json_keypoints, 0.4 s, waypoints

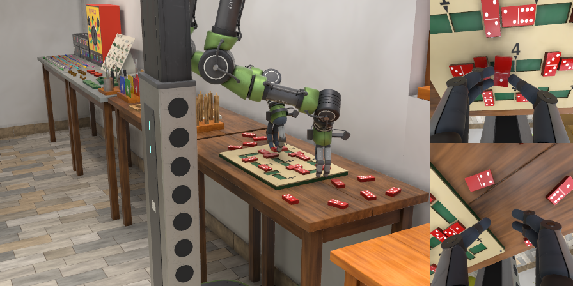R 303 -244 869, 0 1 -100, -37 -93 -1, 36, tips 0 -27 145, 12 26 147, -12 26 147. L 295 38 868, 0 1 -100, -6 -100 -1, 23, tips 0 20 145, 12 -19 147, -12 -19 146. Base. Camera -585 -1649 1452, 34 90 -29, 93 -36 -2
{"right": {"points": [303.3, -244.9, 988.9, 313.7, -218.0, 869.1, 293.3, -269.8, 868.7], "thumb": [0.0, -27.0, 145.4], "index": [11.5, 25.9, 146.7], "middle": [-11.5, 25.6, 146.7]}, "left": {"points": [295.3, 36.7, 988.1, 293.7, 17.2, 867.9, 296.3, 59.7, 868.4], "thumb": [0.0, 20.3, 144.8], "index": [11.5, -19.2, 146.8], "middle": [-11.5, -19.5, 146.2]}, "base": [0.0, 0.0, 0.000]}

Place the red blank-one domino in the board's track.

{"right": {"points": [289.8, -344.9, 982.2, 312.1, -327.9, 862.2, 267.9, -361.5, 862.1], "thumb": [0.0, -26.5, 145.3], "index": [11.5, 25.3, 146.6], "middle": [-11.5, 25.5, 146.6]}, "left": {"points": [335.1, -81.2, 986.7, 335.3, -95.1, 866.7, 333.7, -67.4, 866.7], "thumb": [0.0, 11.9, 142.1], "index": [11.5, -12.4, 144.8], "middle": [-11.5, -13.6, 144.5]}, "base": [-0.1, 0.0, 0.000]}
